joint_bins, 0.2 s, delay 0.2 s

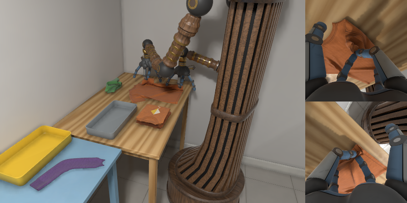R joints -8 -18 -9 123 -3 -105 -89, 373 -129 853, -1 0 -100, -27 96 1, 1, tips 0 -11 175, 115 0 177, 0 9 174, -116 0 177. L joints -3 23 -31 84 11 -104 143, 632 -16 886, 0 0 -100, 32 -95 0, 0, tips 0 11 175, 116 0 177, 0 -9 173, -116 1 176. Torso joints 529. Base. Camera -483 1291 1580, 55 -69 -47, -77 -63 2

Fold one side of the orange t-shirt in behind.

127 128 127 127 128 129 128 0 128 128 128 128 128 128 128 128 128 128 128 128 130 125 130 129 126 130 132 0 128 128 128 128 128 128 128 128 128 128 128 128 128 128 128 128
